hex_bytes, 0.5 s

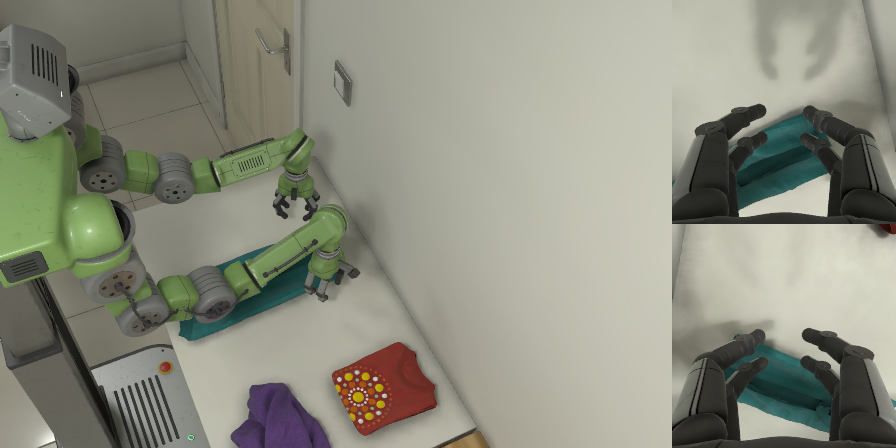R 46 1563 1001, 0 100 0, -55 0 -83, 40, tips 19 -28 147, 18 28 147, -18 28 147, -18 -28 147. L -36 1567 1241, 0 100 0, 99 0 -10, 40, tips 18 28 147, 18 -28 147, -18 -28 147, -18 28 147. Base. Camera 1658, 4 79 61, 100 -5 0

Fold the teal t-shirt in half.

7116778B47F27FCB37ADE80080080080080080080080080080080080070A8A188F80D7F44B5ADC800800800800800800800800800800800800800800800
